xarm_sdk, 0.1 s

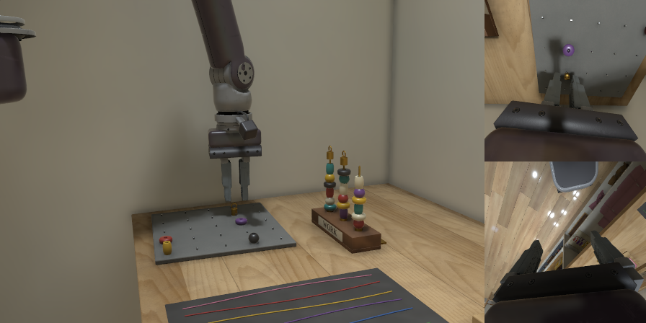R 325 -126 221, 0 0 -100, 0 100 0, 94. L 173 575 52, 0 -1 -100, -81 -59 1, 21. Base. Camera 590 -124 291, -49 85 -21, 87 49 -4
right.set_servo_cartesian([325.5, -125.9, 221.2, -180.0, -0.1, 180.0])
right.set_gripper_position(850)
left.set_servo_cartesian([172.8, 575.3, 51.8, 179.3, -0.5, -53.9])
left.set_gripper_position(189)
base.move(0.0, 0.0, 0.0)

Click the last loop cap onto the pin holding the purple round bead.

right.set_servo_cartesian([325.7, -125.9, 221.1, -179.9, -0.1, 180.0])
left.set_servo_cartesian([167.1, 575.7, 49.5, 179.5, -0.3, -50.5])
